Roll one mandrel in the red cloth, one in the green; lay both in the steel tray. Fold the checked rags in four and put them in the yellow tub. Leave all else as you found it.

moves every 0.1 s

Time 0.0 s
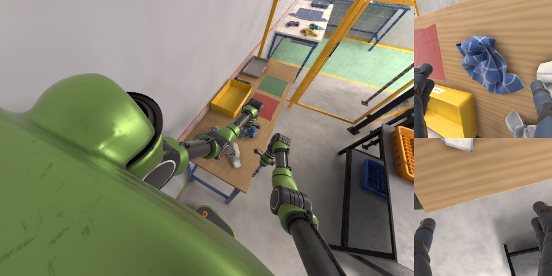C557 R587711333500600500566500575126t500425646i512574647m488574647e572629267 L575693400532588536442548434126t500575645i512426647m488426647e511630326 E542557

R500499498 L500499498
E492499
E470497
E439494
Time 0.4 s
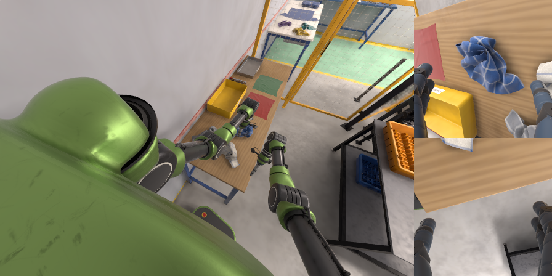C557 R580711338500600500561500579126t500425646i512574647m488574647e570629272 L564693404529588538446548430126t500575645i512426647m488426647e504630326 E538557

E407491
E379488
E360486
E351485
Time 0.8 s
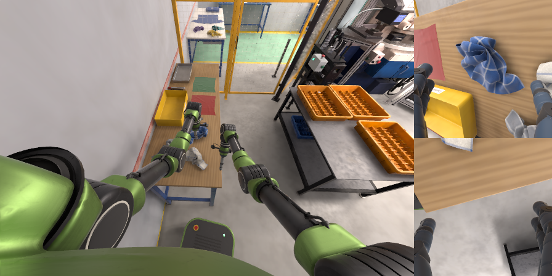C554 R518712362500600500514500599126t500425646i512574647m488574647e542630299 L471694411507588547488548413126t500575645i512426647m488426647e458631314 E508554

E353485
E367487
E391489
E424493
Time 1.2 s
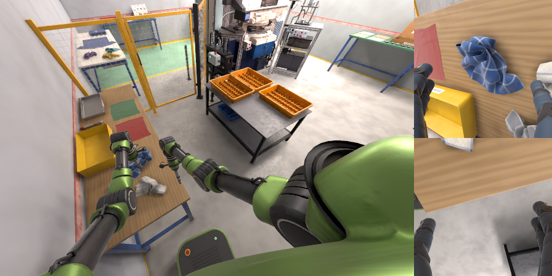C551 R453713352500600500463500593126t500425646i512574647m488574647e504631309 L388695372482588544533548418126t500575645i512426647m488426647e424632281 E478551

hold
hold
hold
hold
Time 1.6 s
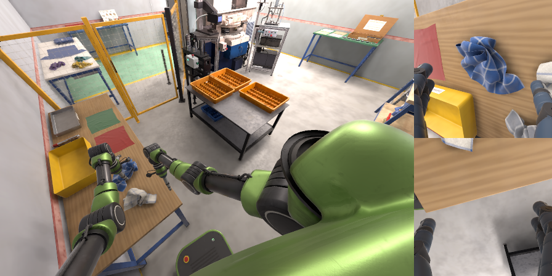C550 R436713344500600500450500587126t500425646i512574647m488574647e493631309 L368695354476588541544548424126t500575645i512426647m488426647e418632269 E470550

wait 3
B500499500
B501494501
B502487503
B502479505
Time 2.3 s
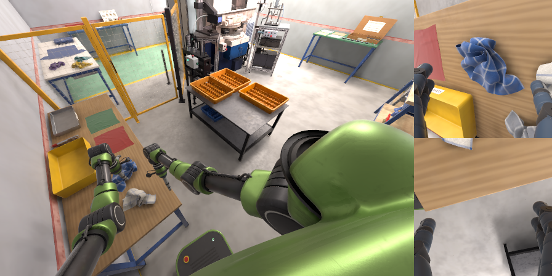C550 R436713344501600500450500587126t500425646i512574647m488574647e494631310 L369695354476588542544548424126t500575645i512426647m488426647e419632270 E470550

R504499501 L504498501 B503471506
B504463507
B505457508
B506452510
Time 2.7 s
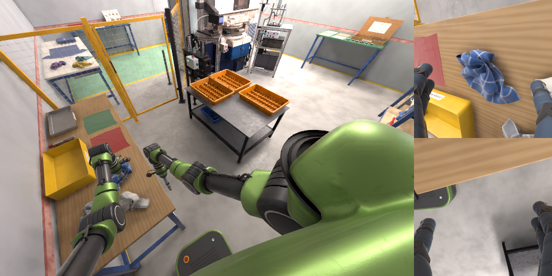C550 R436713344500600500450500587126t500425646i512574647m488574647e494631309 L369695354476588541544548424126t500575645i512426647m488426647e418633270 E470550

B507446511
B508441512
B508438513
B508435514
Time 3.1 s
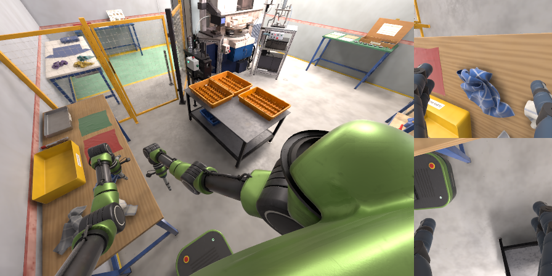C550 R436713344500600500450500587126t500425646i512574647m488574647e493631309 L369695354476588541544548424126t500575645i512426647m488426647e418632269 E470550

B508432514
B509431514
B509430514
B509431514
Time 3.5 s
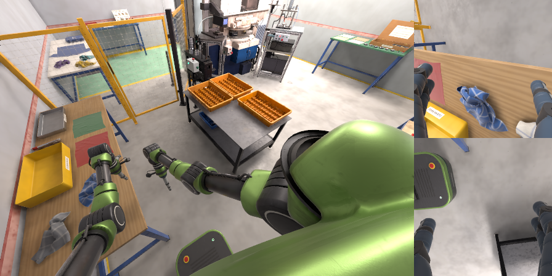C550 R435713344500600500450500587126t500425646i512574647m488574647e492631309 L368695354476588541544548424126t500575645i512426647m488426647e417633269 E470550

B508432514
B508435514
B508438513
B508442512
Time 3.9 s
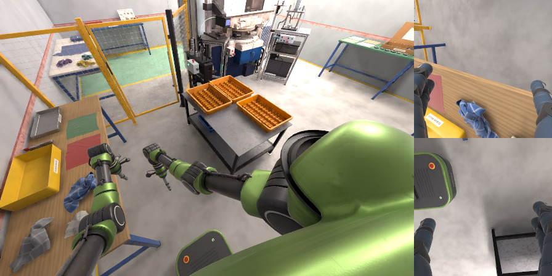C550 R435713343500600500450500587126t500425646i512574647m488574647e492631308 L368695354476588541544548424126t500575645i512426647m488426647e417632269 E470550

B507447511
B506452510
B505458508
B504465507
